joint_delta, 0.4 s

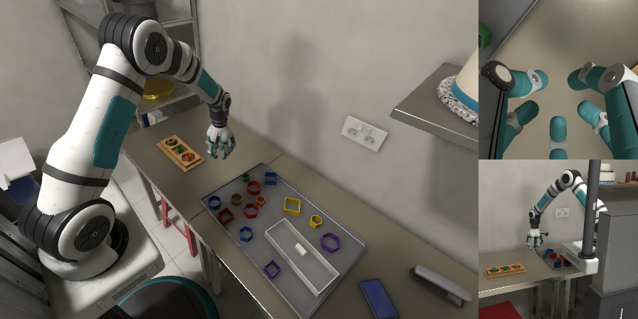R joints -23 41 96 1 43 -57, 581 229 923, 0 1 -100, 17 98 1, 41, tips 0 -29 146, 27 -9 147, 16 23 147, -17 23 147, -27 -9 146. Torso joints 737. Base. Camera 140 -377 1595, 49 54 -69, 76 -65 3

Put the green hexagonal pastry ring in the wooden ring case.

R570510487494502271501t500500500i500500500m500500500r500500499l500500500 B500500500
